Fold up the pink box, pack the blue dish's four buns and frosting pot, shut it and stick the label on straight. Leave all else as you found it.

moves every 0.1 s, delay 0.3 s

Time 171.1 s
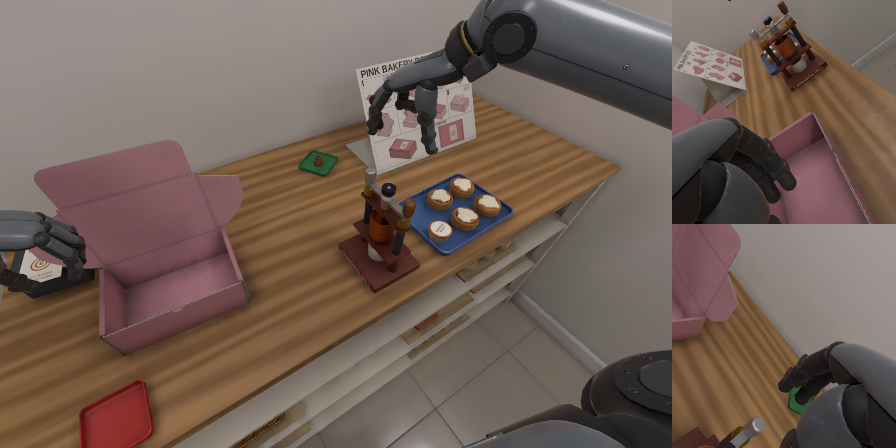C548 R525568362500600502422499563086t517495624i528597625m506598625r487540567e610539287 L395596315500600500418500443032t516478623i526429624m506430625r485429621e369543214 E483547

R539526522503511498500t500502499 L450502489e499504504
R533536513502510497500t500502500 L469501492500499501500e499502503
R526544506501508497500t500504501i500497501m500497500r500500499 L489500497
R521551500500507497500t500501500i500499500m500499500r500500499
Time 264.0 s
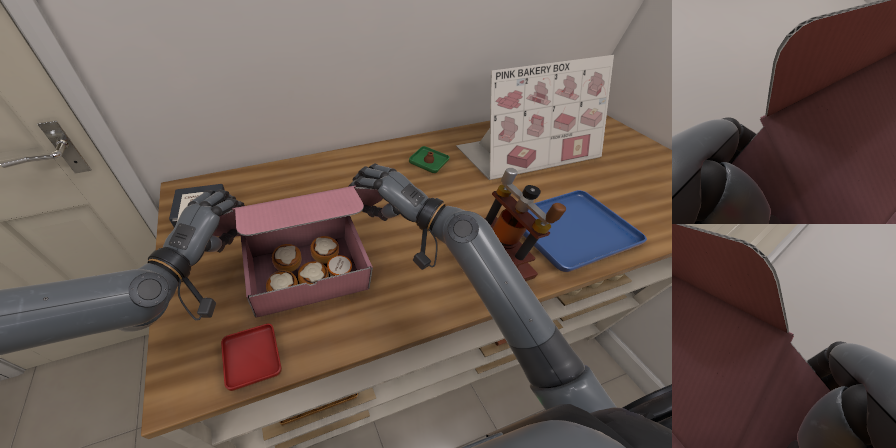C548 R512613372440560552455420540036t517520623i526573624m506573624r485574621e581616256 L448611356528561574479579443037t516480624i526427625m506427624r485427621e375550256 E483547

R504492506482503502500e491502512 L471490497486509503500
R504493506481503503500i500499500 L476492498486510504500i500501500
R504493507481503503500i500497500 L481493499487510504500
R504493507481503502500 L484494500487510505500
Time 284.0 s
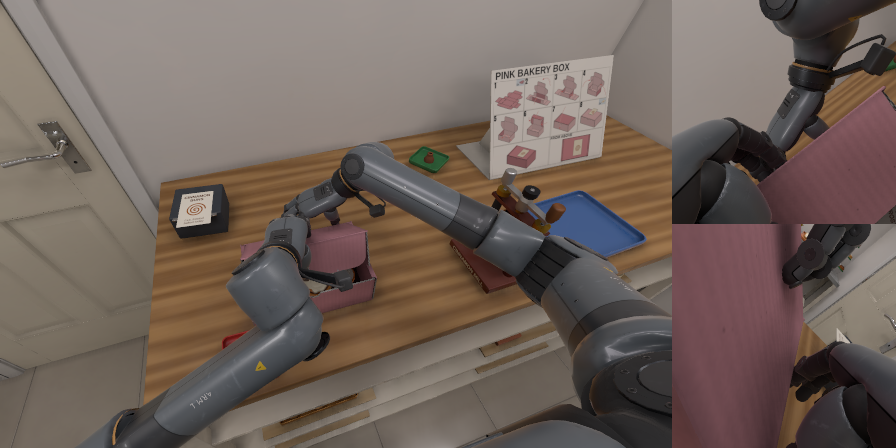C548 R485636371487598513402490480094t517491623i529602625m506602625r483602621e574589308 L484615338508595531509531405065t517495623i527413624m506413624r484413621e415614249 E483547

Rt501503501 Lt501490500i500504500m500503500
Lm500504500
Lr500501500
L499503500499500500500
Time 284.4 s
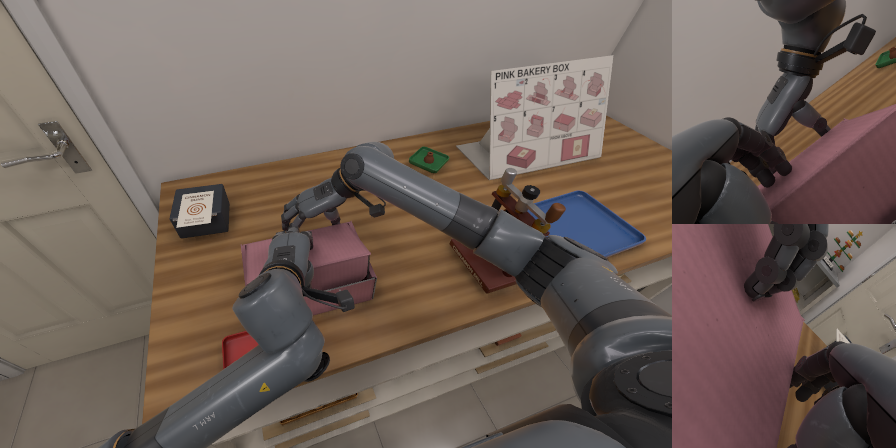C548 R485636371487598513402490480091t517494623i529601625m506602625r483602621e574589308 L484621336508594534509533406068t517497624i527413624m506411624r484414621e414616245 E483547

Rt501501500 Lt500493500
L500503500497500500500t500495500m500502500
L501502499491500501500t500498500i500501500m500501500
L502501497484500502500t500501500i500499500m500499500r500499500
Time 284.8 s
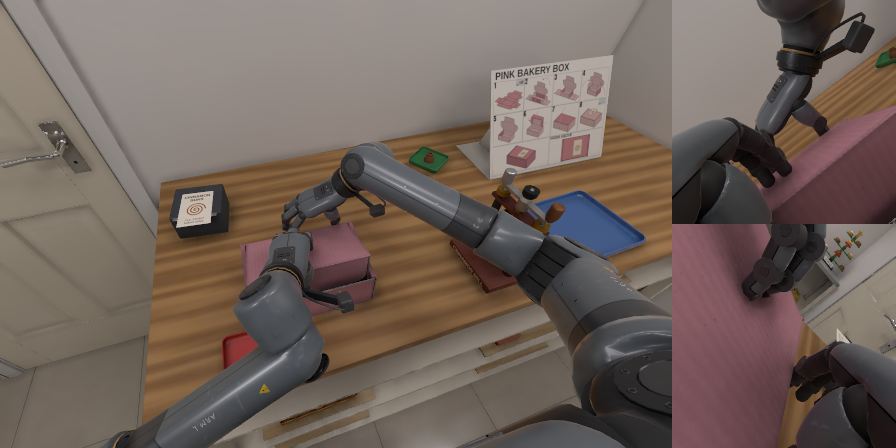C548 R485636371488598513402490480089t517496623i529602625m506602625r483602621e574589308 L484621336508594534509533406065t517494623i527414624m506412624r484415621e414616245 E483547

L503502496480501502500t500501500i500499500m500499500
L503504496480501501500t500501500i500499500m500499500r500498500
L503506497482501500500t500502500i500498500m500499500r500497500
Ri500499500 L502508498484501499500t500504500i500496500m500498500r500495500
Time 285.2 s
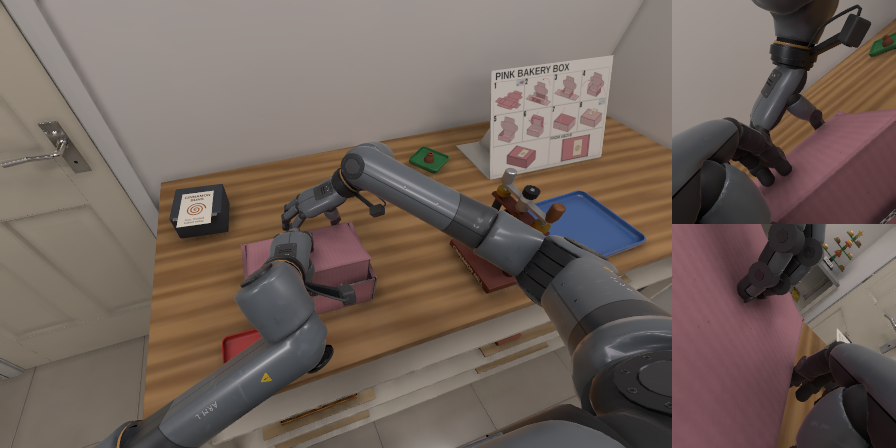C548 R485636371488598513402490480089t517496623i529602625m506602625r483602621e575589308 L485621335506597524508523403068t517496623i527413624m506410624r484415621e417615248 E483547

L501510499486501498500e507497509
L500510500488501498500i500498500m500500501r500498500
Ri500501500 L500507500493501499500
Lm500501502
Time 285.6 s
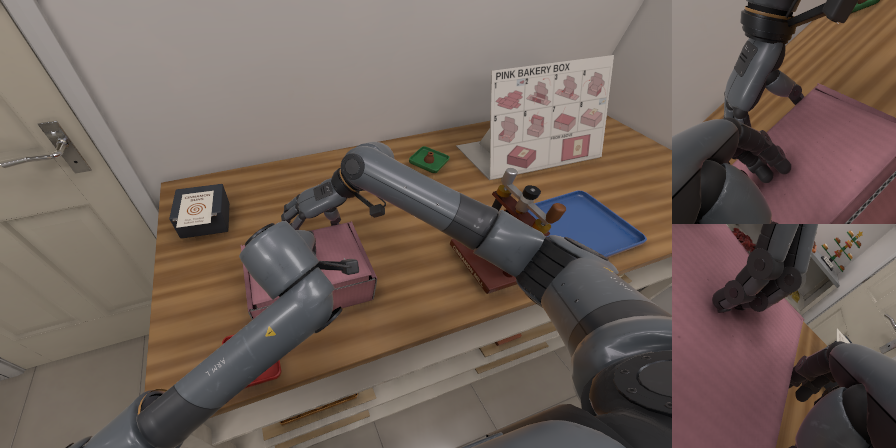C548 R485636371487598513403490480088t518496623i529601625m506602625r483602621e575589308 L485623333505600497507497400073t517498623i528410624m506406623r484412621e423614254 E483547

Lm500502502
Ri500499500 Lm500502503
hold
Lm500503503
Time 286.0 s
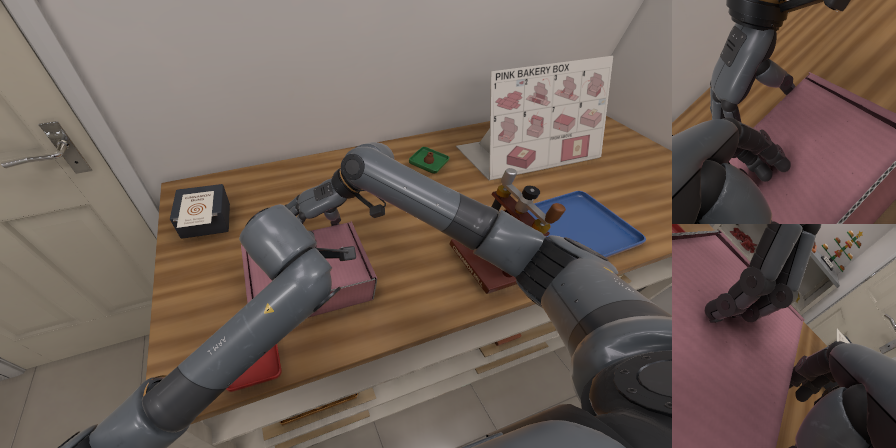C548 R485636371487598513402490480088t518496623i529601625m506602625r483602621e575590308 L485624333506599489506488401077t517500623i528408624m506405622r484410621e424613257 E483547

Ri500500501
Ri500499501
L501509498496500499500
hold
Rt500502502i500499500 Lt500498500i500503500m500504502r500501500
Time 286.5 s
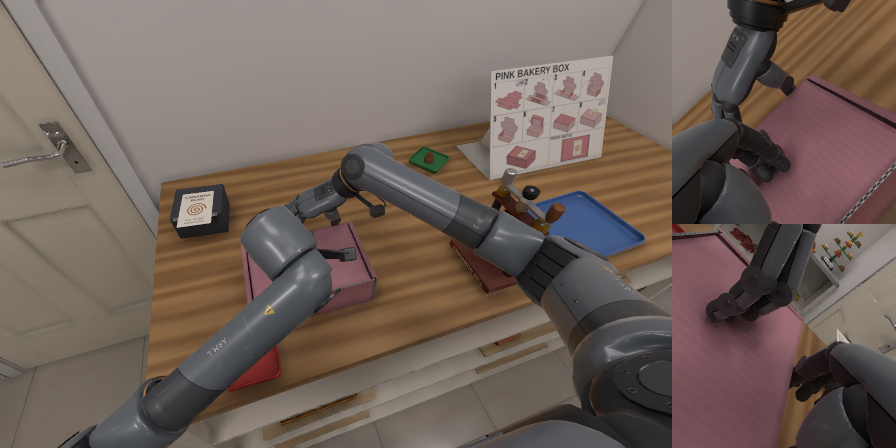C548 R485636371487598513403490480088t518496623i529601625m506602625r483602621e575590308 L485624333506599490506489401076t517500623i528408624m506405624r484410621e424613257 E483547

R501486504t499510502i500496500m500494500r501494500 L499494496t500492500i499509500m500509501r501506500e492494507
R502467509t499512500i499492499m500489499r501489500 L497474493t500487500i499514500m500513501r501511500e490488515
R507456512500501499500t500507499m500489500r501489500 L488461497502499500500t500487500i499513500m500512500r501511500e490489513
R512456508499502498500t500504499m500488500r501489500 L478464502508497502500t500489500i499505500m500512500r501506500
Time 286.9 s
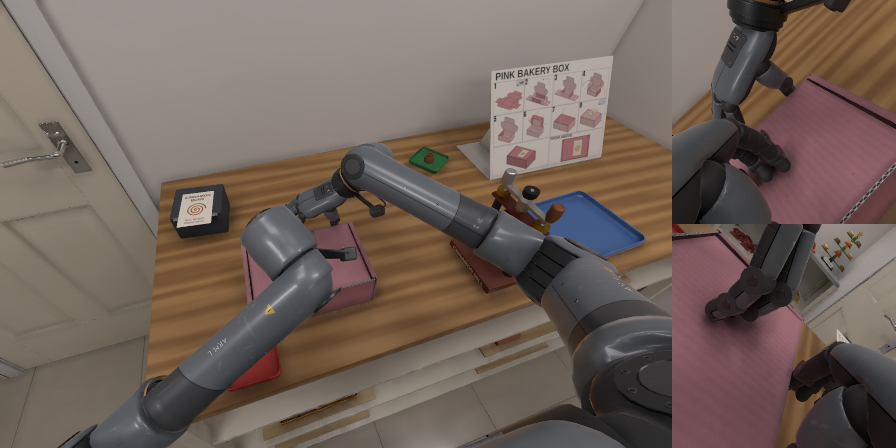C548 R485635371488598513403490480087t517496624i528598626m506602625r483601621e575589308 L486624333506599489506489401075t517499623i528410624m506405624r484410621e424613257 E483547

R523468500497505496500t500507499i500495499m500488500r501489500e517482501 L471478507513496503500t500497500i500504500m500505500r500505500
R536484492496508494500t500510500i499490500m500488500r501489500 L468492512515495504500t500498500m500505500r500504500
R543495487495510492500t500510500i499489500m500489500r501489500 L467501515516495505500t500502500i500499500m500501500
R545499485494511492500t500508500i499489500m500495500r500495500 L467504516517495505500t500495499i500502500m500503499e481503476
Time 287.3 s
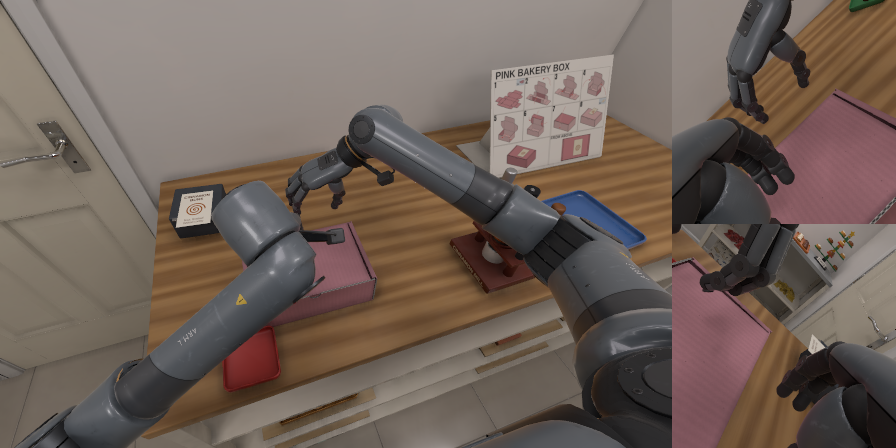C548 R489618375490599512402492482065t517507624i528590625m506587625r484587621e576583311 L479610332505600495508495400045t517484623i526423624m506422625r485422621e419609261 E483547

R545499485493511492500t500502500i500495500m500496500r500495500 L466505516517495505500t500498500i500501500m500501500
R544500485493511492500t500502500i499495500 L465506515517495504500t500495500i500503500m500502500
R531500489495508494500t500506499i500496499m500496499 L462508516517496504500t500501500i500499500m500500501
R512500495498503497500t500500499i500498500m500499500 L461511516517497505500t499500500i500500501
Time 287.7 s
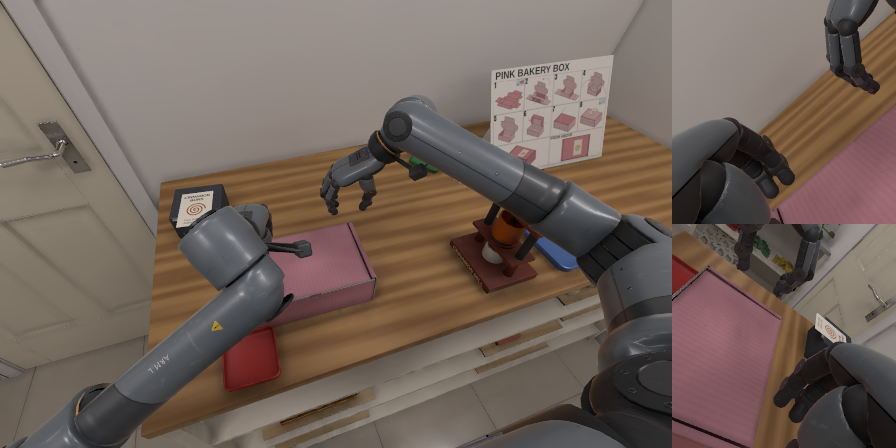C548 R508615369502600505400502498041t517519624i526577625m506575625r485576621e589578306 L464610340498598519516520403041t517482623i526425624m506425624r485425621e410609253 E483547

Rt499500500i500499500 L459514517517497505500t500501500
Rt500498500 L457517517517498504500
L456521516517500503500m500500499e486496471
L457523514516502503500i500500499e489496474
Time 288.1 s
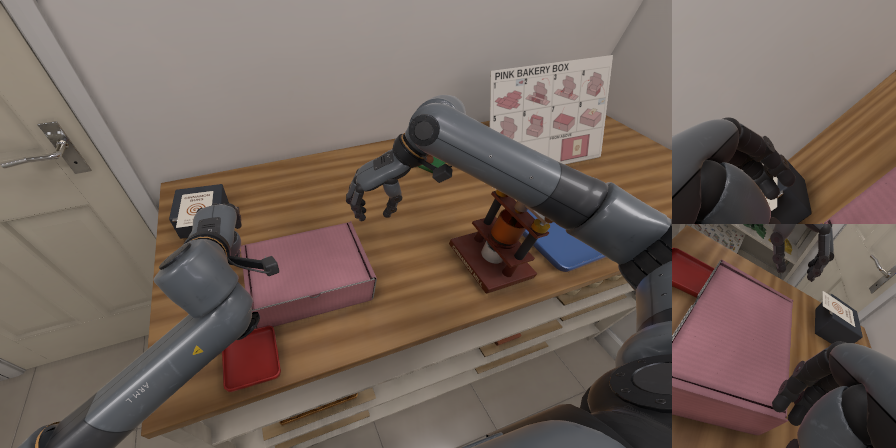C548 R519615365509600499401509507035t517521623i526574625m506572624r485573621e597574300 L448614348490590543519544412040t517481623i526425625m506425625r485425621e401609242 E483547

L458524514515503504500e496500479
L458524514514503504500e504505484
L471519509509502502500e506505490
L488510503
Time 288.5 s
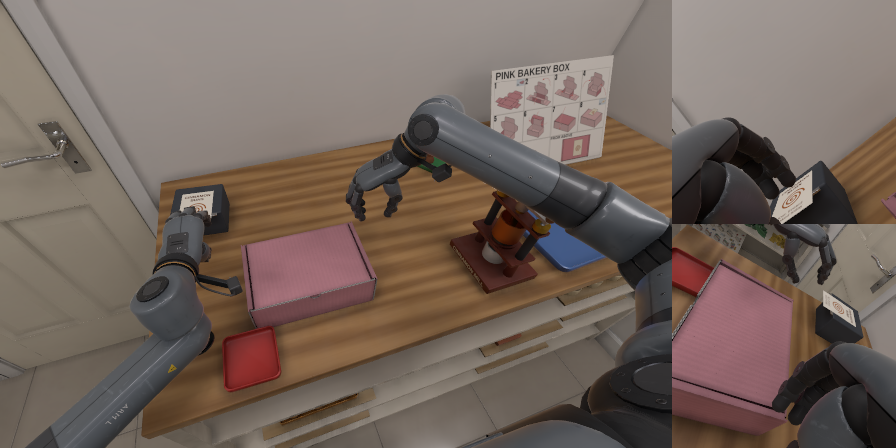C548 R519615365509600499401509507036t517520623i526573625m506573625r485573621e597574300 L429622356487576563516565425039t517481623i526426625m506425624r485425621e395608230 E483547

hold
L501499500501500500500
L501499500
hold
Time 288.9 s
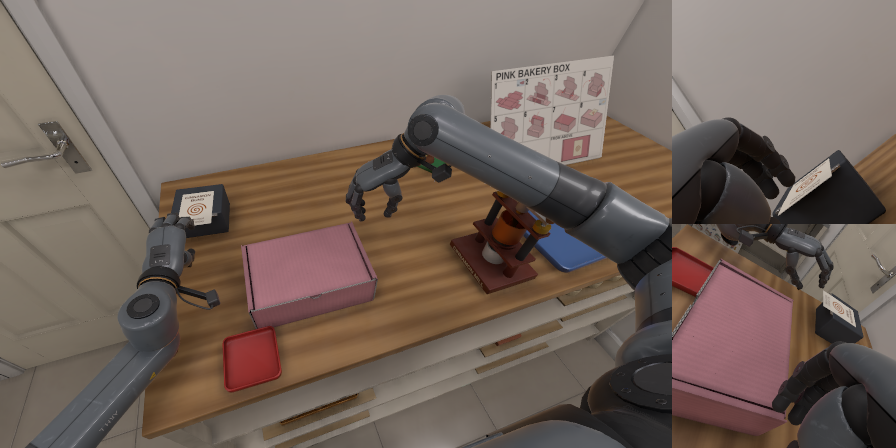C548 R519615365509600499401509507036t517520623i526573625m506573625r485573621e597574300 L419629360486569571513572432040t517481623i526425624m506425624r485425621e397610225 E483547

Lt500499500r500502500
L499501506t500495500i500504500m500504500r501506500
L498502514501500500500
L497503520i500504500m500504500r501506500
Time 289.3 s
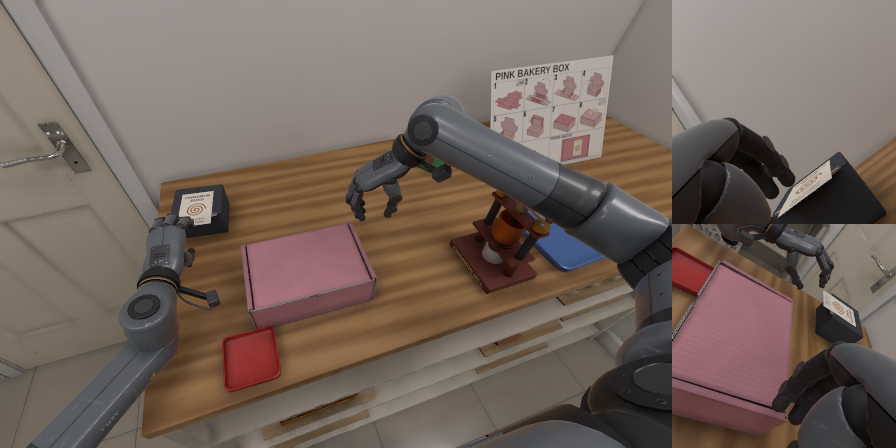C548 R519615365509600499401509507036t517520623i526573625m506573625r485573621e597574300 L419628360486568572513573433040t517481623i526425624m506425624r485425621e397610225 E483547

L496503521502500501500t500497500i500504500m500504500r501506500
L496503521t500497500m500504500r501506500
L496504520501500500500t500497500i500504500m500504500r501506500
L497502514501500500500t500497500i500504500m500504500r501506500
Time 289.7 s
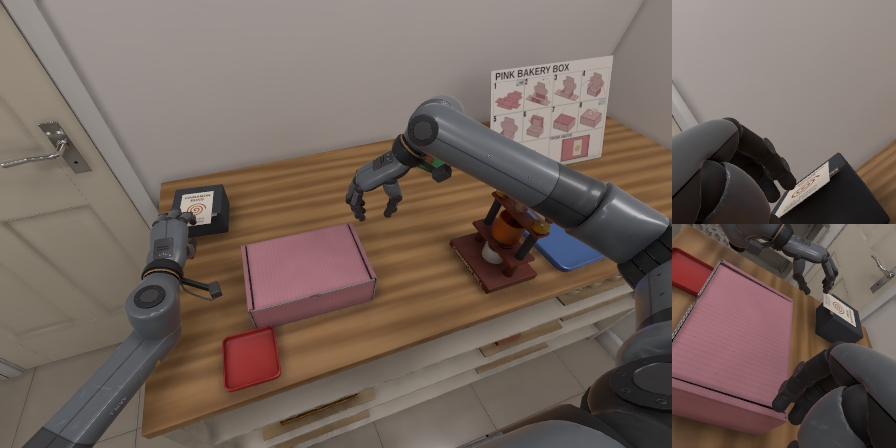C548 R519615365509600499401509507036t517520623i526573625m506573625r485573621e597574300 L419630366486567573513574434031t517477623i526430624m506429624r486432621e398610230 E483547

Lt500496500m500504500r501506500
Li500504500m500504500r501506499
Lt500496500i500504500m500504500r501506499
Lt500496500i500504500m500504500r501506500
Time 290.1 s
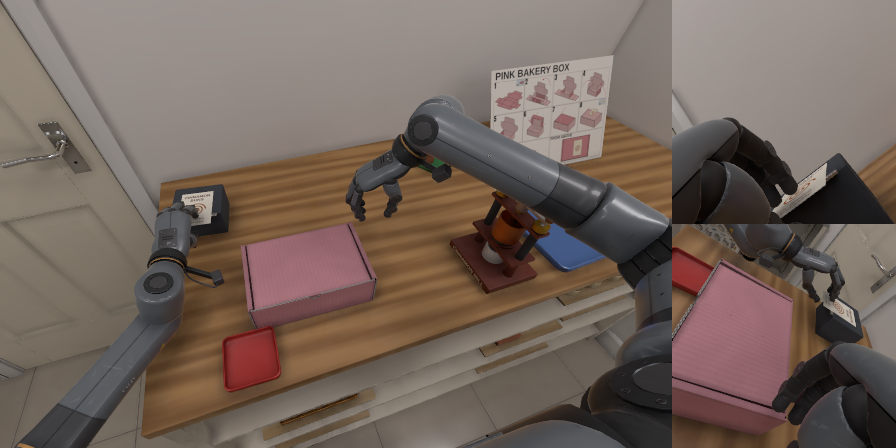C548 R519615365509600499401509507036t517520623i526573625m506573625r485573621e597574300 L417631373486566574512575435022t517474623i525434624m506435624r486440622e401611237 E483547

Lt500496500i500504500m500504500
Lt500496500i500504500m500504500r500502500
Lt500496500i500504500m500504500r500500499
Lt500496500i500504500m500504500
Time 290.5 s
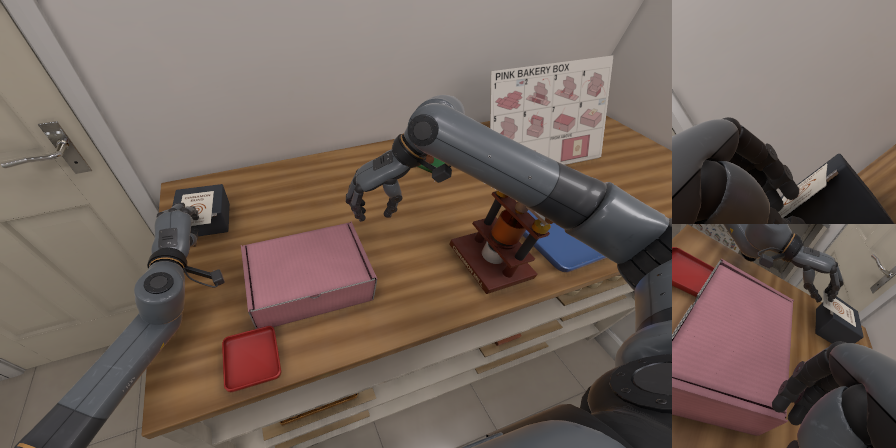C548 R519615365509600499401509507036t517520623i526573625m506573625r485573621e597574301 L417631373486566574512575435014t517469623i525438624m506439624r487446621e401611237 E483547

Lt500496500i500504500m500505500
L501498498501500500500t500495500i500504500m500499500
L501495495502500500500t500494500i500505500
L502492492504500500500t500494500i500500499m500499499e495499492
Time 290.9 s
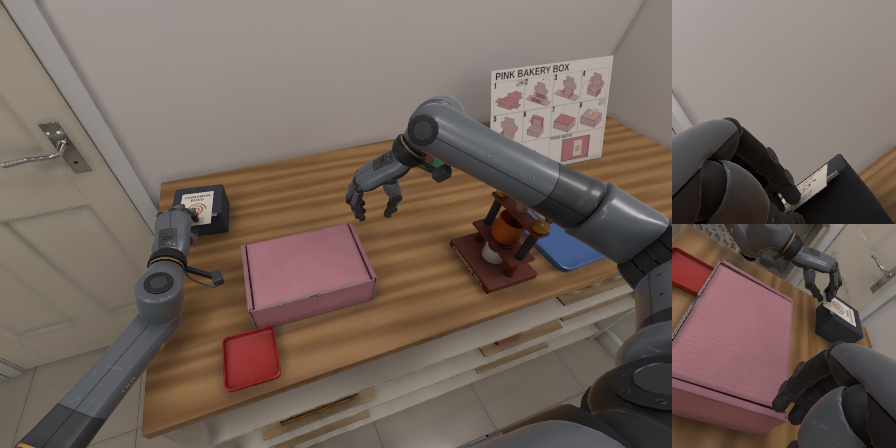C548 R519615365509600499401509507036t517520623i526573625m506573625r485573621e597574300 L417630373486566574512575435005t517465624i524444624m506443625r487448621e401611237 E483547

L503489489505500501500t500497498i500503498m500503499
L504485486507501502500t500495497i500505498m500504499
L503482487508500502500t501494497i500505499m500504499
L502479490509500502500t501493498
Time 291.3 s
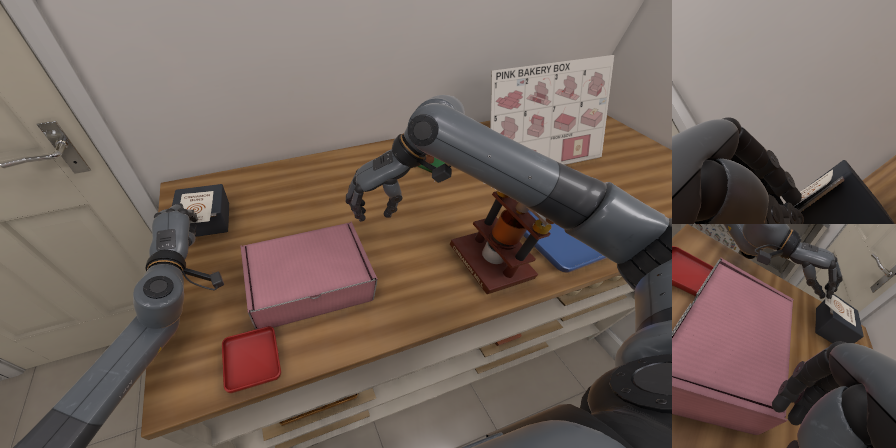C548 R519615364509600499401509507036t517520623i526573625m506573625r485573621e597574300 L418628371486563576512578438001t517461624i524445625m506442625r487447621e400611235 E483547

L501475493509500502500t501492497i500505498
L510472493510500502500t501491497m500502499
L522471491510500502500m500503499
L536476489508499502500
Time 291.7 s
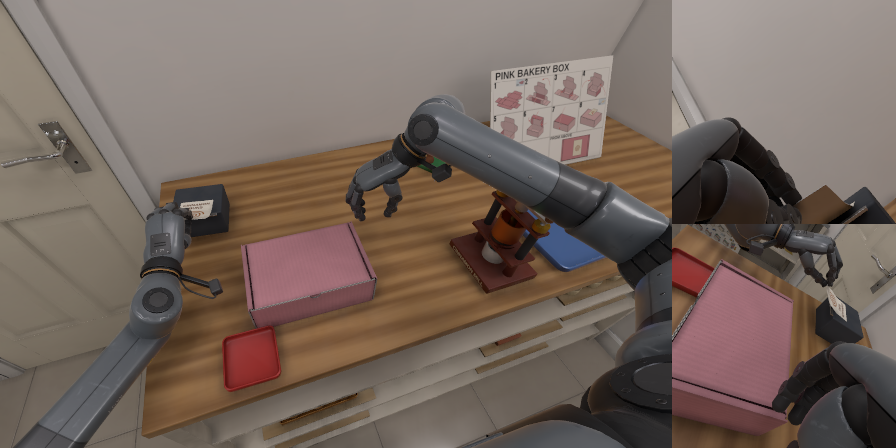C548 R519615365509600499401509507036t517520623i526573625m506573625r485573621e597574301 L419620366484553583510585448000t517460623i524446624m506445624r487447621e398610230 E483547

L547482489505498501500
L552486490504498501500
L553488490504499501500
L553491487504499501500
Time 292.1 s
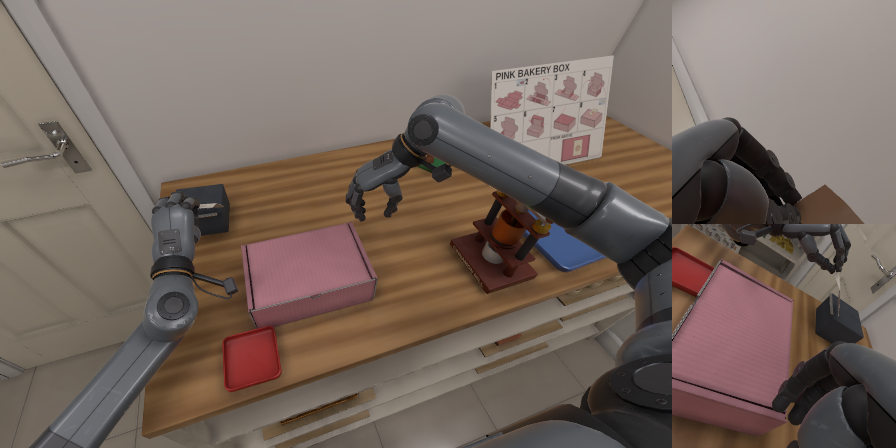C548 R519615365509600499401509507036t517520623i526573625m506573625r485573621e597574301 L430608362482541589508591459000t517459623i524447624m506445624r487447621e400612229 E483547

L552494485504498501500
L552499482504498501500
L552503480504499501500
L551507479504499501500
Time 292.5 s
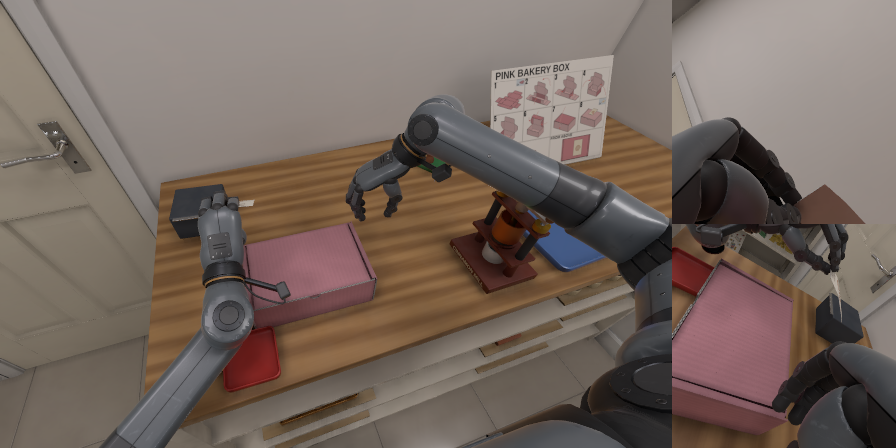C548 R519615365509600499401509507036t517520623i526573625m506573625r485573621e597574300 L453603357479536591508593465000t517459623i524447624m506445624r487447621e413618230 E483547

L549510477504498501500
L548512476504498501500
L548512476504499502500
L534509482503500501500
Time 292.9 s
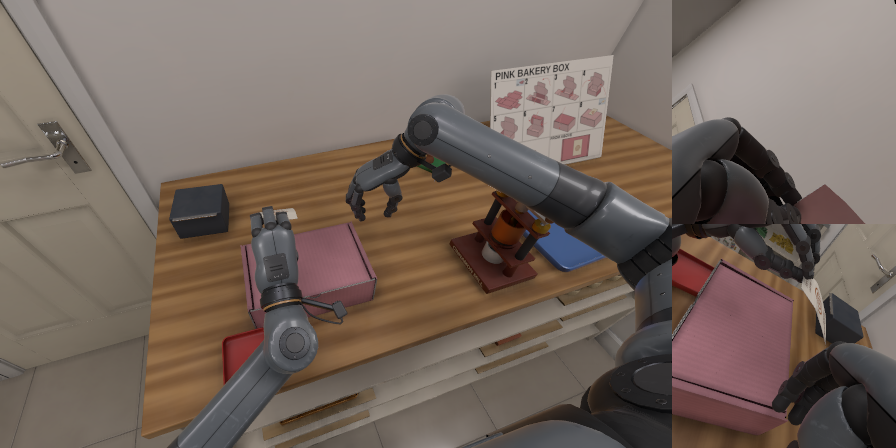C548 R519615365509600499401509507036t517520623i526573625m506573625r485573621e597574300 L475604347476530592507595471000t517459623i524447624m506445624r487447621e425622230 E483547

L514504493501500500500
hold
hold
Lt501493498i500505498
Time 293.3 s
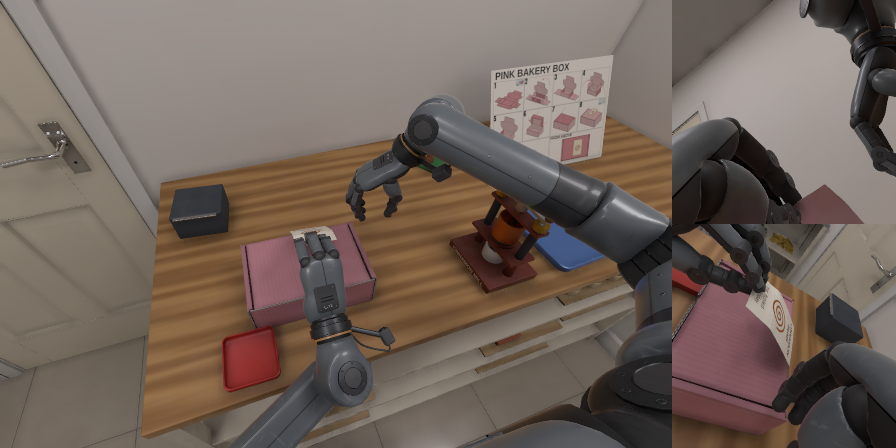C548 R518615365509600499401509507036t517520623i526573625m506573625r485573621e597574301 L491608338474524593506597477000t517459623i524447624m506445624r487447621e434624230 E483547

hold
hold
L500500500
L500500500
